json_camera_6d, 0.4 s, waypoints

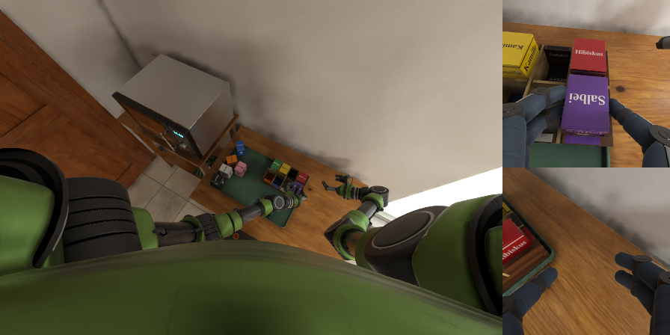R 437 72 966, -24 -34 91, 94 -31 13, 66, tips 0 -42 145, 12 41 146, -12 41 146. L 249 117 968, 39 -33 86, 86 47 -21, 43, tips 0 30 146, 12 -30 147, -12 -30 146. Base. Head 5 66. Camera 1017, 0 -41 -91
{"right": {"position": [0.437, 0.072, 0.966], "rotation": [-0.236, -0.887, -0.397, 0.942, -0.309, 0.131], "gripper": 0.066, "thumb": [0.000, -0.042, 0.145], "index": [0.012, 0.041, 0.146], "middle": [-0.012, 0.041, 0.146]}, "left": {"position": [0.249, 0.117, 0.968], "rotation": [0.337, -0.818, -0.467, 0.856, 0.472, -0.209], "gripper": 0.043, "thumb": [0.000, 0.030, 0.146], "index": [0.012, -0.030, 0.147], "middle": [-0.012, -0.030, 0.146]}, "base": [0.000, 0.000, 0.000], "head": [0.087, 1.152]}

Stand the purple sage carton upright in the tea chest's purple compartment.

{"right": {"position": [0.437, 0.072, 0.966], "rotation": [-0.236, -0.887, -0.397, 0.942, -0.309, 0.131], "gripper": 0.067, "thumb": [0.000, -0.042, 0.145], "index": [0.012, 0.041, 0.146], "middle": [-0.012, 0.040, 0.146]}, "left": {"position": [0.232, 0.088, 0.940], "rotation": [0.313, -0.832, -0.458, 0.878, 0.438, -0.195], "gripper": 0.055, "thumb": [0.000, 0.036, 0.146], "index": [0.012, -0.036, 0.147], "middle": [-0.012, -0.035, 0.146]}, "base": [0.000, 0.000, 0.000], "head": [0.087, 1.151]}
